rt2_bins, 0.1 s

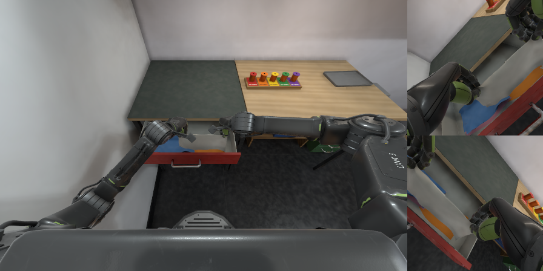R 494 -95 865, -1 -1 -100, 97 24 -1, 0, tips 15 42 122, 21 55 125, 4 56 125, -12 51 122, -28 54 109. L 490 95 874, 14 -4 -99, -96 25 -14, 0, tips 15 -43 122, 21 -57 125, 4 -57 125, -12 -53 122, -27 -55 109. Base. Head 0 54. Camera 96 0 1416, 58 0 -81, 0 -100 0

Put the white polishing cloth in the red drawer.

0 125 128 124 128 128 128 255 128 128 128 128 128 128 128 128 128 128 128 128 128 128 128 125 128 123 128 130 128 255 128 128 128 128 128 128 128 128 128 128 128 128 128 128 128 128 128 128 128 128
